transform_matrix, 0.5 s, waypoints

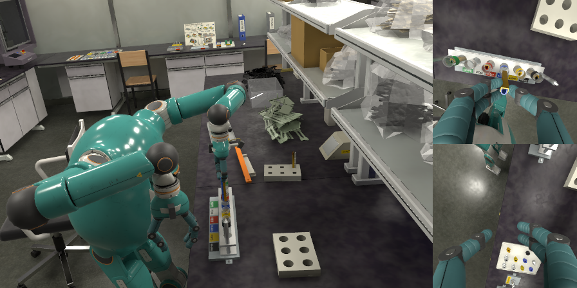R 359 -398 1101, 0 0 -100, 85 53 0, 42, tips 0 -30 146, 12 29 146, -12 29 147. L 353 46 1035, -1 -1 -100, 41 -91 1, 7, tips 0 13 145, 12 -12 146, -12 -11 146. Base. Camera 713 -1073 1702, -29 86 -42, 96 28 -8
right matrix: -0.527 0.850 0.003 0.359 0.850 0.527 -0.003 -0.398 -0.004 0.001 -1.000 1.101; gripper: 0.042; thumb: 0.000 -0.030 0.146; index: 0.012 0.029 0.146; middle: -0.012 0.029 0.147
left matrix: 0.910 0.414 -0.010 0.353 0.413 -0.910 -0.014 0.046 -0.015 0.009 -1.000 1.035; gripper: 0.007; thumb: 0.000 0.013 0.145; index: 0.012 -0.012 0.146; middle: -0.012 -0.011 0.146
base: 0.000 0.000 0.000

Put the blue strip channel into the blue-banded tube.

right thumb: 0.000 -0.029 0.145
left matrix: 0.910 0.415 -0.013 0.353 0.415 -0.910 -0.011 0.047 -0.016 0.005 -1.000 1.001; gripper: 0.000; thumb: 0.000 0.009 0.144; index: 0.012 -0.009 0.145; middle: -0.012 -0.008 0.145
